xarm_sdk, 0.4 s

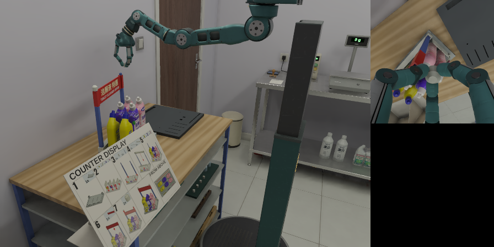R 738 64 401, 4 4 -100, -87 -48 -5, 14, tips 0 -14 151, 14 8 152, -14 8 151. Base. Camera -186 1234 718, 40 -82 -41, -90 -44 2
arm.set_servo_cartesian([738.5, 64.5, 401.5, -177.0, 0.9, -60.9])
arm.set_gripper_position(81)
arm.move_thumb(0.0, -13.7, 151.4)
arm.move_index(13.8, 8.0, 151.6)
arm.move_middle(-14.2, 8.2, 151.1)
base.move(0.0, 0.0, 0.0)

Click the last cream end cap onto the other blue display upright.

arm.set_servo_cartesian([743.3, 105.0, 388.1, -176.2, 0.3, -58.9])
arm.set_gripper_position(196)
arm.move_thumb(-1.0, 16.4, 131.2)
arm.move_index(-28.1, -11.0, 111.6)
arm.move_middle(26.8, -13.8, 112.0)
base.move(-0.2, 0.0, 0.0)
